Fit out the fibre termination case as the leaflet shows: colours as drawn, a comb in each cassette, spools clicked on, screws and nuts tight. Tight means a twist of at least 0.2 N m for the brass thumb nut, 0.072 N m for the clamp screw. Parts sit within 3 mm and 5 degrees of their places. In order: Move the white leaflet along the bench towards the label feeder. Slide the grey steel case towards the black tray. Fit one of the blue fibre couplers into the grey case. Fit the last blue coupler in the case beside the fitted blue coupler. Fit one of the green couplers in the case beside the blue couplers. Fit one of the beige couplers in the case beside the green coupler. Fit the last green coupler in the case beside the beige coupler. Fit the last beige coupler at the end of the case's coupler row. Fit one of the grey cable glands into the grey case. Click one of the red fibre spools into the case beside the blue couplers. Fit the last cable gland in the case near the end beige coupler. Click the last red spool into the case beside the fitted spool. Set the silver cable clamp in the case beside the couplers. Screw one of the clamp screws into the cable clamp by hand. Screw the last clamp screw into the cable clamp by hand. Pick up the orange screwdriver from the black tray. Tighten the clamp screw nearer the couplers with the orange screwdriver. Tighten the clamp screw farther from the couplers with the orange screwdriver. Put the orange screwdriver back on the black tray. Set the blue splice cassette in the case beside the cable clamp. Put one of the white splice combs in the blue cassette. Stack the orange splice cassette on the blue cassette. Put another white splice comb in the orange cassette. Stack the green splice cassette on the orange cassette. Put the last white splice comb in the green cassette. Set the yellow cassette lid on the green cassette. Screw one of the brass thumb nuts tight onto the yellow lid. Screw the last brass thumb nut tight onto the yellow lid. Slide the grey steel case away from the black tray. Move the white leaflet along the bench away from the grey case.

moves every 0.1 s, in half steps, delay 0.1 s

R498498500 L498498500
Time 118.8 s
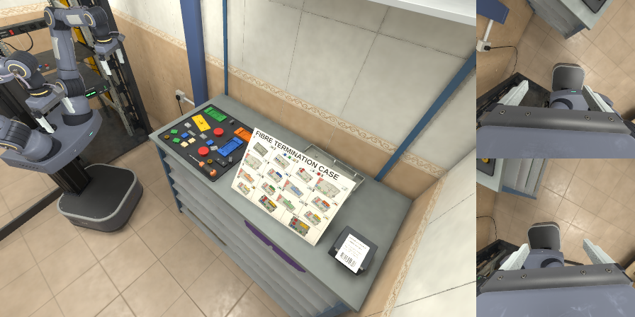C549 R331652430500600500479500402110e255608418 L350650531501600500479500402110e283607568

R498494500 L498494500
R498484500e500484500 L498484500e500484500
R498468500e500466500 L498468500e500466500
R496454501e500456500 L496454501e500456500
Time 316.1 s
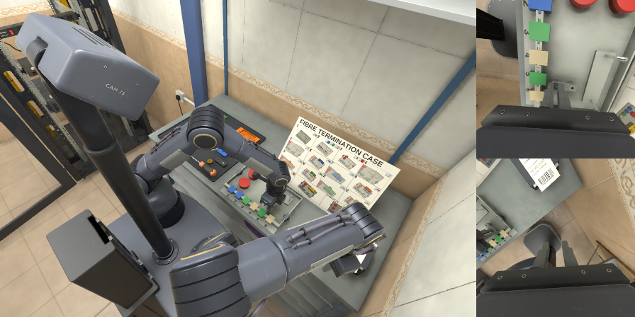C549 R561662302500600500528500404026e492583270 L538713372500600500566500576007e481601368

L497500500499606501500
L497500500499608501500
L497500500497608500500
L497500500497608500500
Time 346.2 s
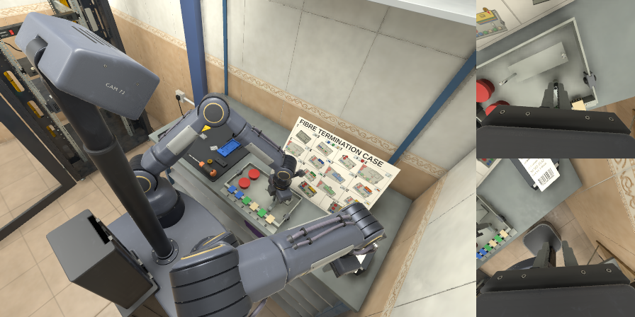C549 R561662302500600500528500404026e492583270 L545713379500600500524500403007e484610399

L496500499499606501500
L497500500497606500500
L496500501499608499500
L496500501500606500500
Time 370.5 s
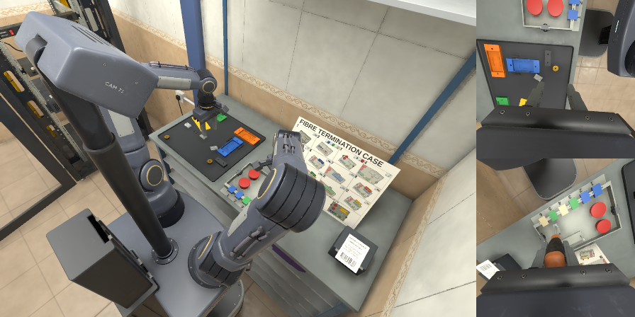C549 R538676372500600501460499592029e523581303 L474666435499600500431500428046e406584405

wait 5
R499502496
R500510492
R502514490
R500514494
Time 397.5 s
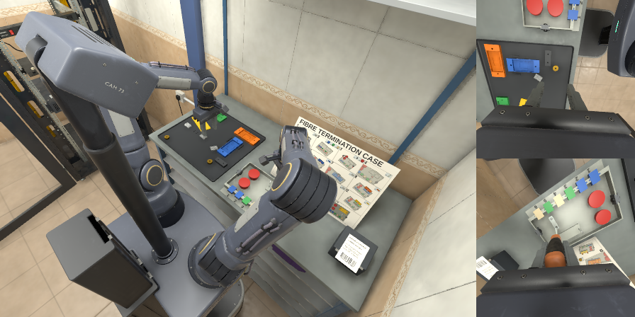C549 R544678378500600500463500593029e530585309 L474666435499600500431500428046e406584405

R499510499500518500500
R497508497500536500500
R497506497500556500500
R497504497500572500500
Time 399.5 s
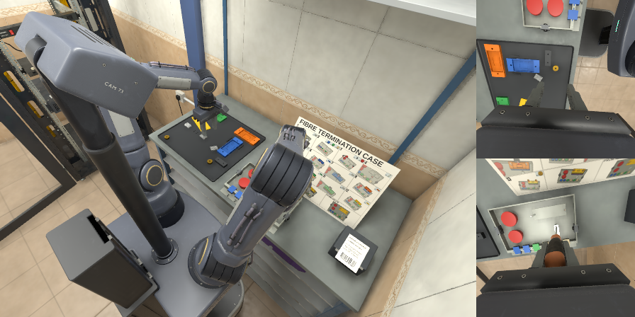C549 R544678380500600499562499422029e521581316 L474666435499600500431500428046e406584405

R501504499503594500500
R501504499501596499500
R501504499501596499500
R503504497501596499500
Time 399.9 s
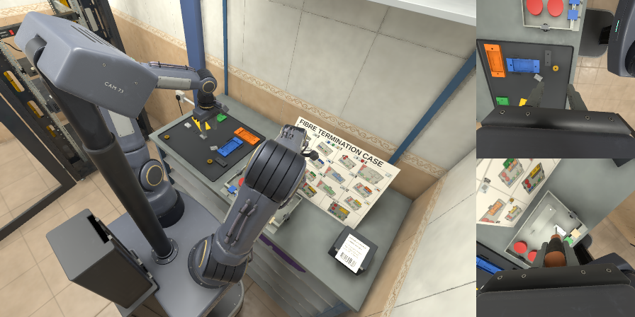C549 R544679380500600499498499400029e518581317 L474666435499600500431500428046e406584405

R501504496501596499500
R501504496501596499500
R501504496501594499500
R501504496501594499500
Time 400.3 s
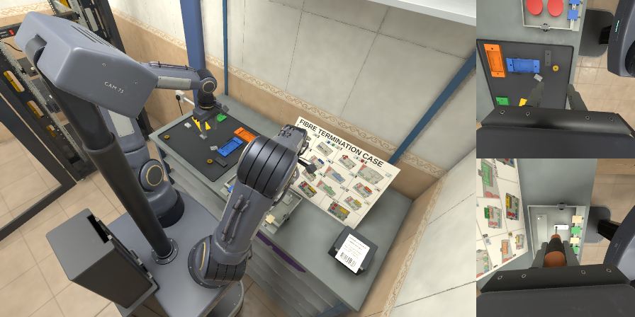C549 R545679379500600500434500425029e514580319 L474666435499600500431500428046e406584405

R500504497501564499500
R500504497501526499500
hold
hold
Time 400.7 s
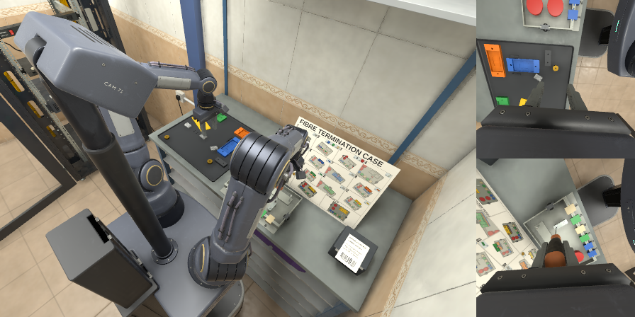C549 R545679379500600500407500462029e512580321 L474666435499600500431500428046e406584406

R500492497
R499488499500494500500
R499490499500458500500
R497496500500418500500
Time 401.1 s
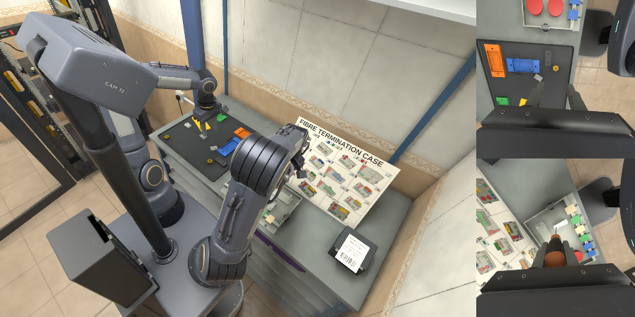C549 R545677379500600500409500458029e512580320 L474666435499600500431500428046e406584405

R497498500500398500500
R497498500500396500500
R497498500500396500500
R497498500500394500500
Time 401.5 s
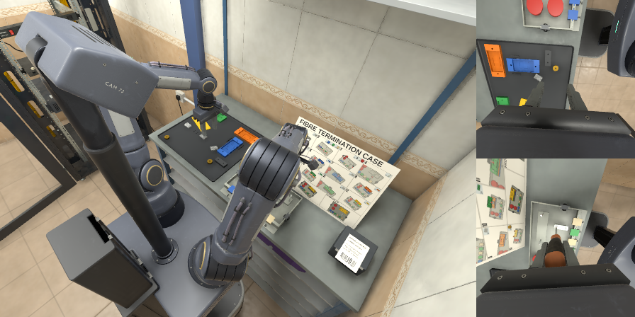C549 R544677379501600500463500407029e515580317 L474666435499600500431500428046e406584405

R496498499500396500500
R496498499499394501500
R496498496499396501500
R497498497500394500500
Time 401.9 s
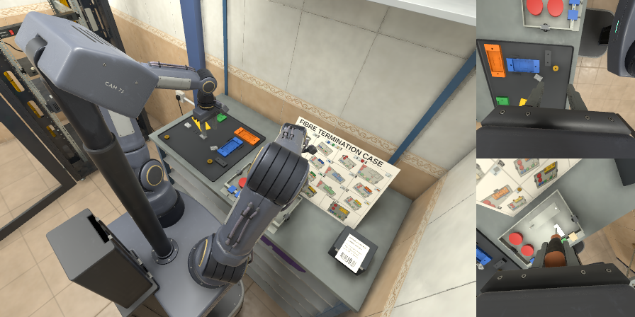C549 R544677380500600499539499408029e519581315 L474666435499600500431500428046e406584405

R497498497500396500500
R496500496500398500500
R497500494500394500500
R497498494500396500500
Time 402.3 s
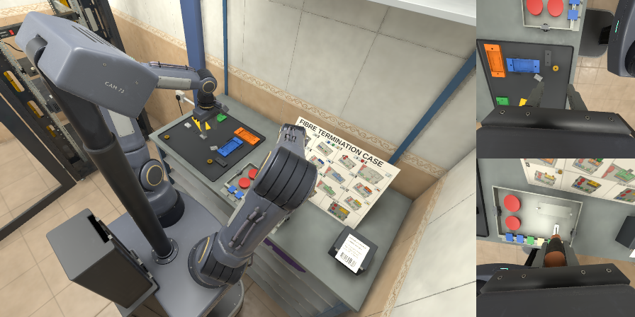C549 R543677379501600500593499463029e522582313 L474666435499600500431500428046e406584405

R499498496500396500500
R500498494500394500500
R500500494500394500500
R500498494500396500500
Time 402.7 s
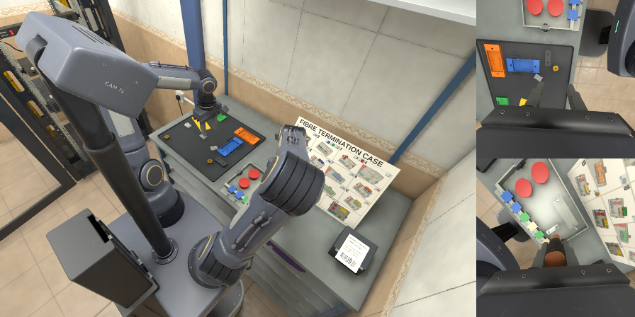C549 R543677378500600500592500539029e525582311 L474666435499600500431500428046e406584405

R500498497500396500500
R500498497500394500500
R503498497500396500500
R503498497500398500500
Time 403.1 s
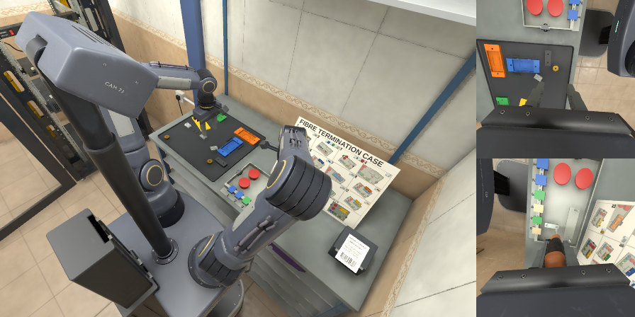C549 R544677378500600500537500593029e528583309 L474666435499600500431500428046e406584405

R501498499500396500500
R501500499500402500500
R500500497500438500500
hold
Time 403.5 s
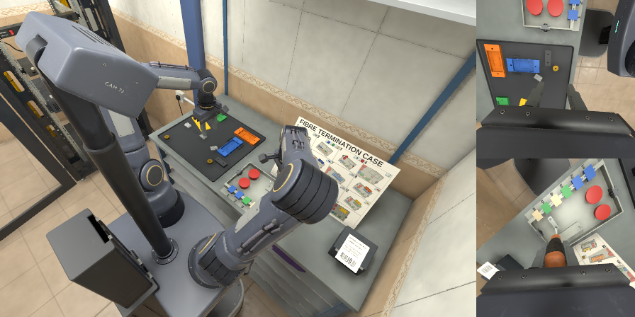C549 R544677378500600500467500594029e531585308 L474666435499600500431500428046e406584405

hold
R499498499500500500500
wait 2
R499502499
R499508499
R499510499
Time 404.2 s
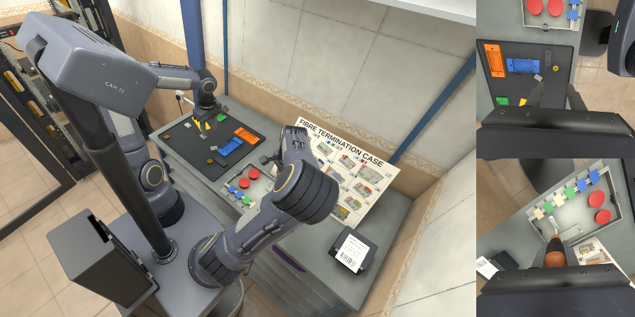C549 R544677378500600500463500593029e531585308 L474666435499600500431500428046e406584405

R499510499500502500500
R499510499500516500500
R497508497500536500500
R497506497500558500500
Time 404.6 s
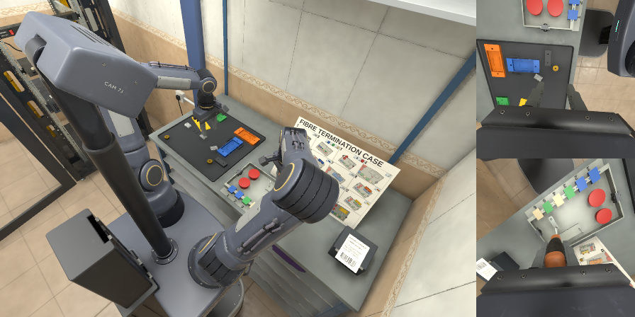C549 R544679378500600500468500595029e531585309 L473666435500600500431500428046e406584405

R497506497500574500500
R497504497500584500500
R497504497500592500500
R496504499501594499500
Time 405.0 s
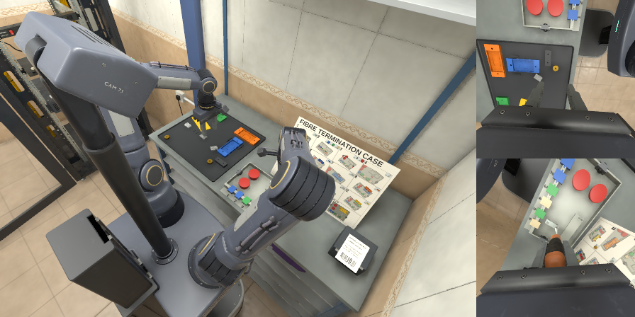C549 R544679378500600500518500598029e530584310 L474667435499600500431500428046e406584406

R496504499501594499500
R497504500500596500500
R499504501500594500500
R499504501500594500500
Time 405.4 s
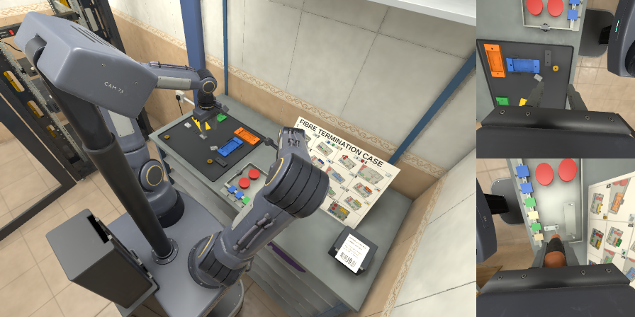C549 R543679378501600500577499564029e527583311 L474666435499600500431500428046e406584405

R497504500501598501500
R499498499500488500500
hold
R500498497
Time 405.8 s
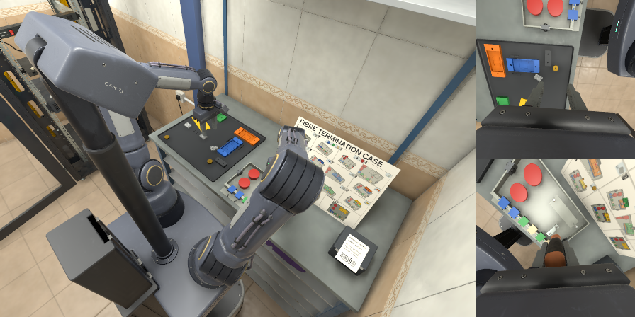C549 R543679379501600499595499530029e526583312 L474666435499600500431500428046e406584405

hold
hold
R499498499500502500500
R499502499500514500500
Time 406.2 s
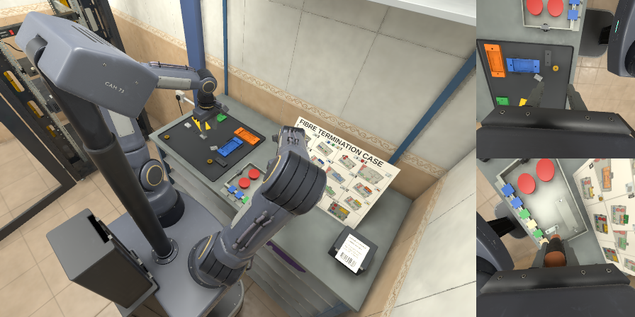C549 R543679379501600499592500539029e526583312 L474666435499600500431500428046e406584405

R499504499500530500500
R499506499500536500500
R499506499500536500500
R500506497500524500500
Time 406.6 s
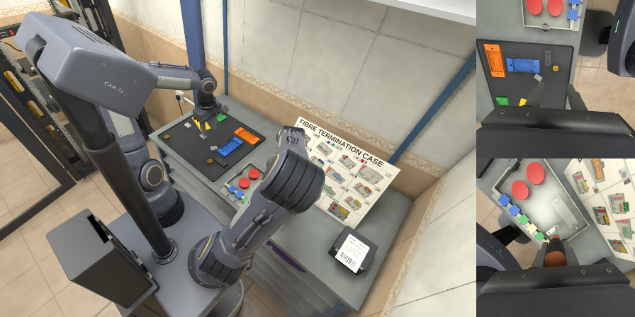C549 R543679379501600499598499520029e526583312 L474666435499600500431500428046e406584405

R499506496500512500500
hold
hold
hold
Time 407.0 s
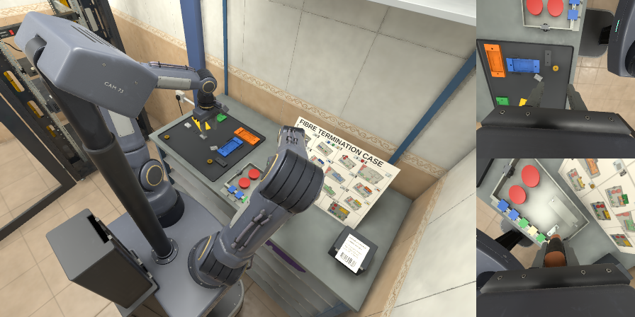C549 R543679379501600499599499513029e525583313 L474666435499600500431500428046e406584405

R500506497500494500500
R500504497500488500500
R500492497500490500500
R500478497
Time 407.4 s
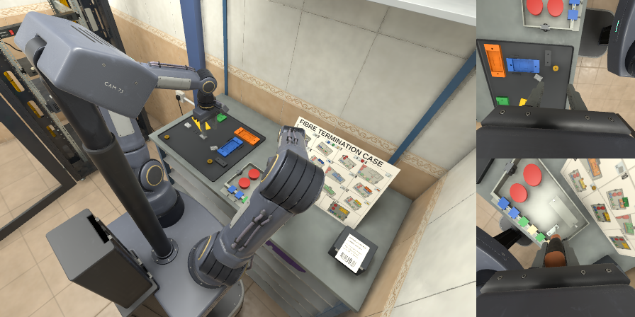C549 R543679379501600500599499517029e525583312 L474666435499600500431500428046e406584405

R497464497
R497464497500504500500
R499478499500534500500
R499492499500568500500
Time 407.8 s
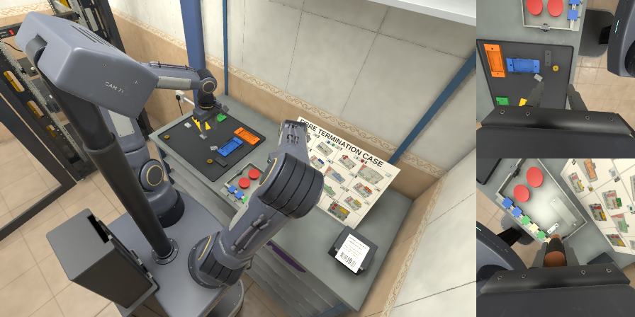C549 R543672379501600500599499514029e524582310 L474666435499600500431500428046e406584405

R499498499500584500500
R499500499501584499500
R499500499501586499500
R497498497501578501500
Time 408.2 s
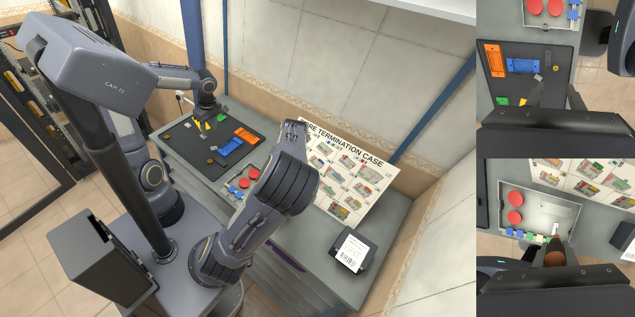C549 R543672379501600500589499455029e522581310 L474666435499600500431500428046e406584405

R491496503507550507500
R484496507514520514500
R477496511521504521500
R473494515525500526500
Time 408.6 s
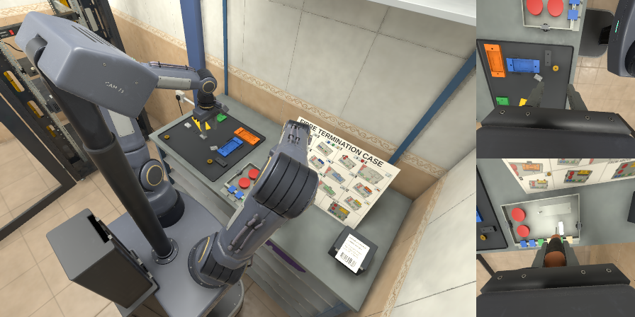C549 R541672380494600506571509430029e522581309 L474666435499600500431500428046e406584405

R473492515527498527500
R473492515525498526500
R473490515525500526500
R470490515525500526500
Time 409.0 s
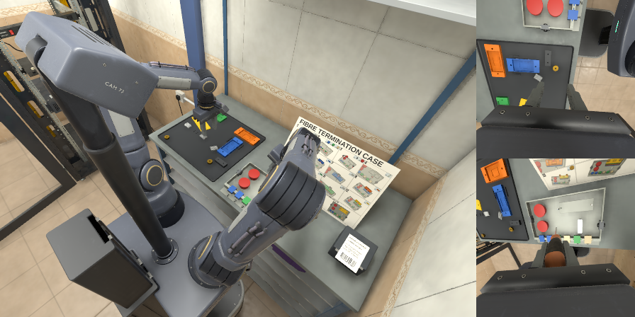C549 R535670384474593525567536435029e523581304 L474666435499600500431500428046e406584405

R471492517528500526500
R471494517528500526500
R467496518527500527500
R466500519525500526500
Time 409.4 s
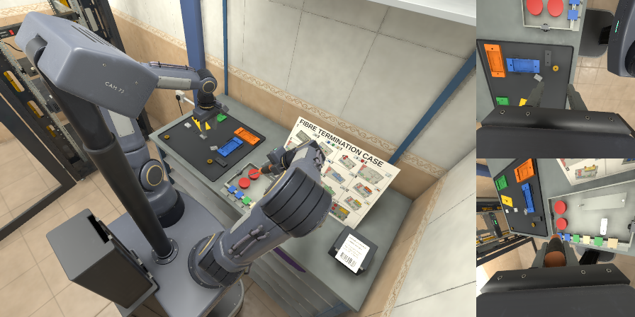C549 R529669388457580542557560444029e525582302 L474666435499600500431500428046e406584405

R464506524527500527500
R463510525525500526500
R461510526525500526500
R460512528527500527500 L501500496
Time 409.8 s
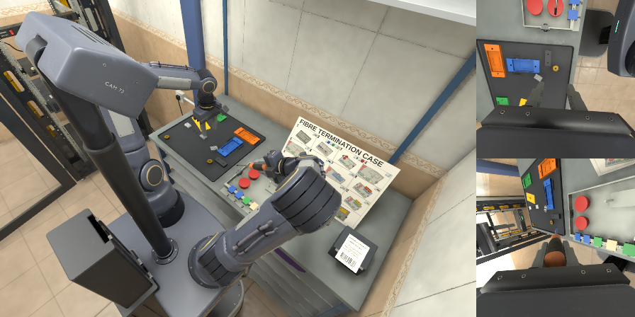C549 R521671393443561556543580458029e531585304 L474666435499600500431500428046e406584405

R457516528527500527500 L519498479
R459516529527500524500 L539498459
R460516528527500524500 L556498443
R461516526527500527500 L566498433
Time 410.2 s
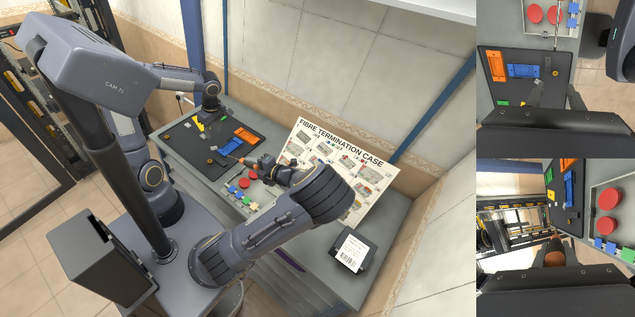C549 R513675400433536565526593475029e542591312 L479666429499600500431500428046e408584407

R460518528527500527500e562564552 L569498427
R463516525524500524500 L565498432
R469512519521500519500 L550498445
R479508512515502513500 L536498462
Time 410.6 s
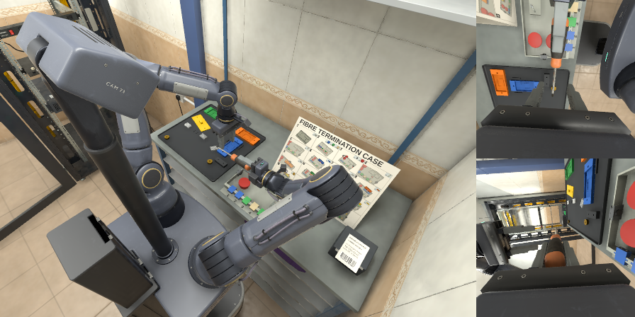C549 R504678406429510569507599492029e554605322 L494666415499600500431500428046e418586414

R486502505507500507500 L516498479
R494500500 L503498492
R499500499500500500500
R499500499
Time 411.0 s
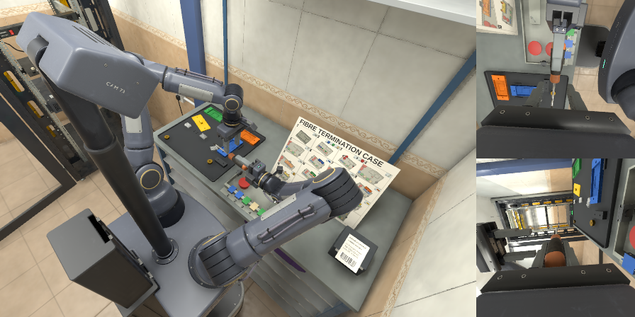C549 R502679407429504570503600497029e559611326 L498666411500600500431500428046e422587415

hold
hold
R499498499
L499500499
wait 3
L500524500501502499500
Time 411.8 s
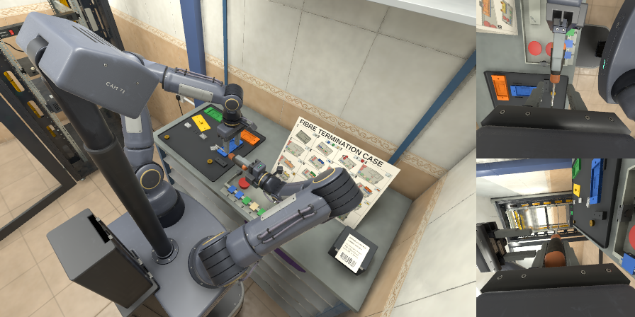C549 R503679407429504570503600497029e559611326 L498666412500600500431500428046e422587415

L500548500501504499500
L500554500
L500546500
L497542500
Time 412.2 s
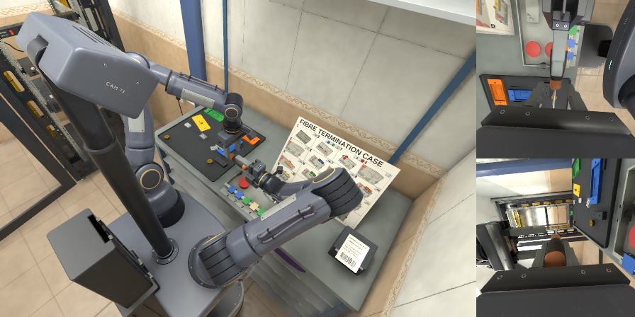C549 R503679407429504570503600497029e559611326 L498676412500600500429500429046e425588417

L497538497
L499520499
L499506499
hold
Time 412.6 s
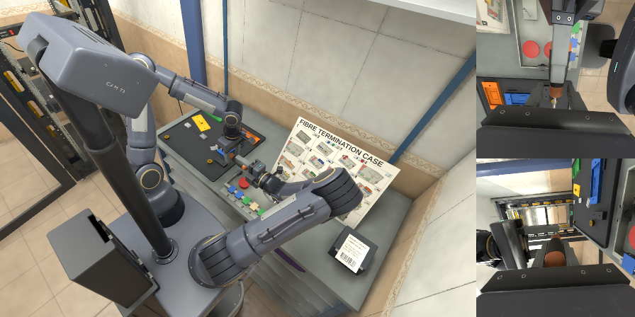C549 R503679407429504570503600497029e559611326 L498682412500600500429500429046e428590420

L499498499500500500460
L499498499500500500460
L499498499500500500460
hold
L499498499500500500466
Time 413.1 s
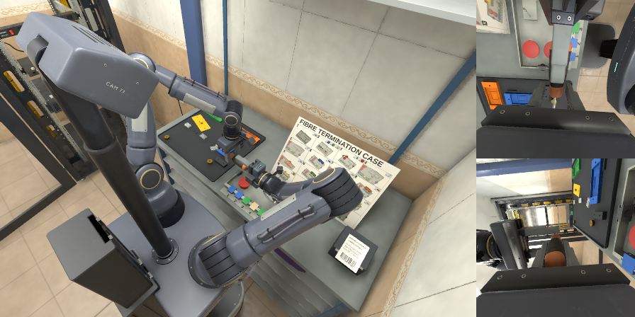C549 R503679407429504570503600497029e559611326 L498682412500600500429500429034e428590420

hold
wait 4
R497498497500500500527
hold
hold
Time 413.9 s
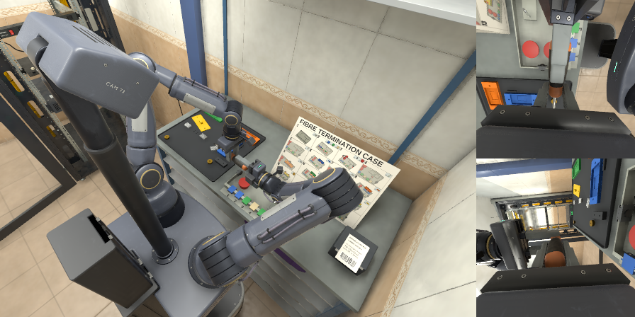C549 R503679407429504570503600497029e559611326 L498682412500600500429500429026e428590420

hold
hold
hold
R510498487
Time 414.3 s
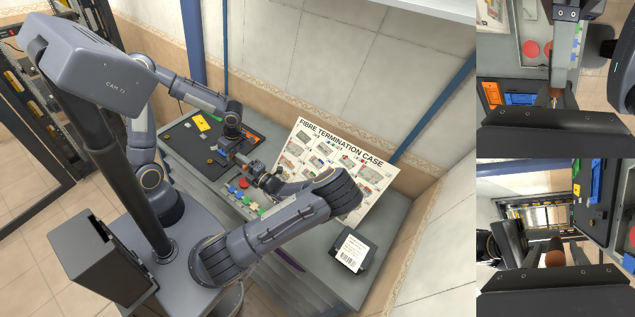C549 R502679407429504570503600497056e559611326 L498682412500600500430500429026e428590420

R532498466
R553496446
R567496432
R572496425 L486504505500506500500
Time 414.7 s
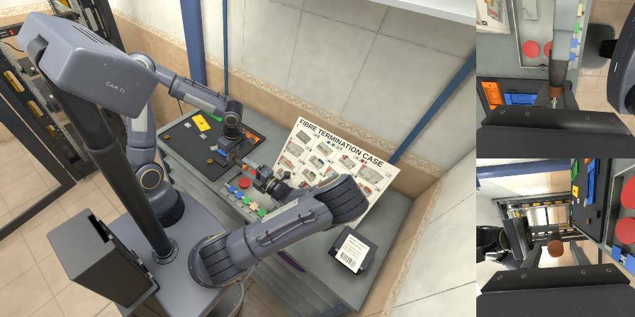C549 R511679399429504570503600497056e559609320 L498682412500600500429500429026e428590420

R575494422499500499500 L462514518500514500500
R569492419492502494500 L436524532500520500500
R561490416485504490500 L420530541500522497500
R549488419478506486500 L413534546499514499500
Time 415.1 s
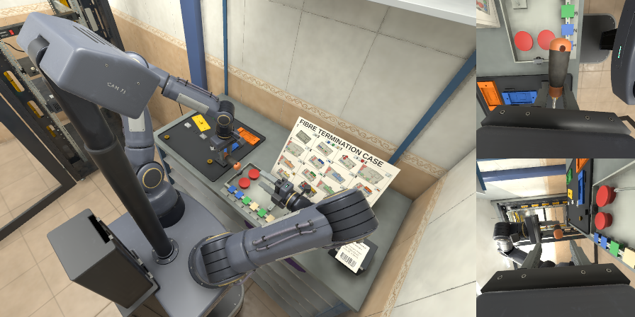C549 R527678382430509571505600493056e557604307 L489686417500600500422500437026e422589419

R538488427472508483500 L412536547500500500500
R529488435469508483500 L416538546501488501500
R523488438468508481500 L422544543501478501500
R522490439468510481500 L437550533500476500500
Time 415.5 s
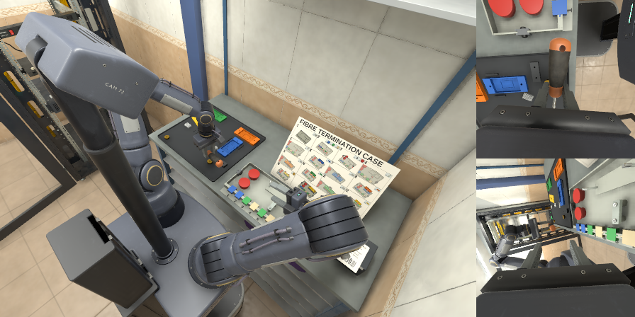C549 R535675366437532571516594472056e543592296 L470695427500600500423500436026e411587415

R523488438468510481500 L456556521500482500500
R523488438469508483500 L474560511500490500500e509522541
R523488438471508481500 L489560506500494500500e516528548
R523488438471508481500 L496556501
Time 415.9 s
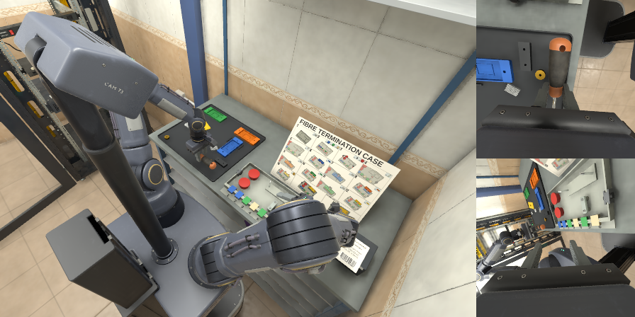C549 R541673353448556564526582449056e526584289 L462708431501600499431500427026e410590419

R523488435469510483500 L497550497
R525488434469510483500 L499532499
R523486435471508481500 L499512499
R525486434468508481500 L499502499
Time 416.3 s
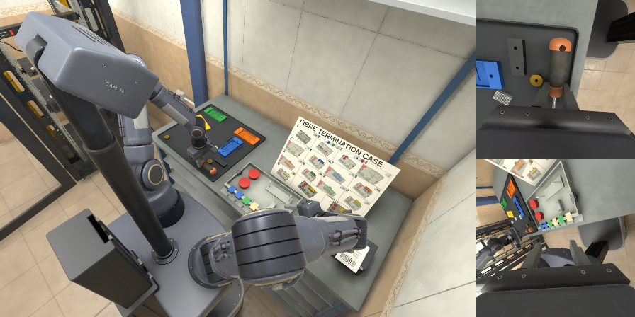C549 R546670339462576552531564430056e512581283 L462717431501600499432500427026e415596427

R523486435468508481500
R525484434469510483500
R525484431469510483500
R524484432469508483500
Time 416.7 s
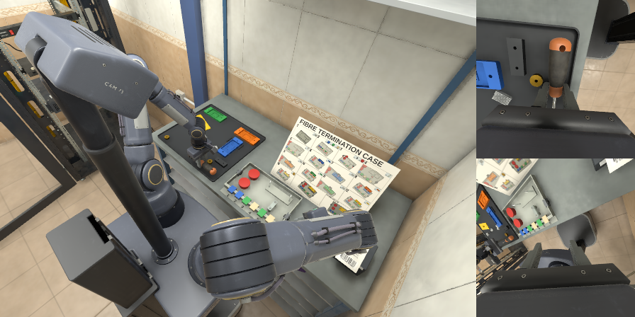C549 R552667325477591535533541415056e501580279 L462717431501600499432500427026e415596428

R524484432469508480500
R523484435471508481500
R524482432469510483500
R521484441473508484500
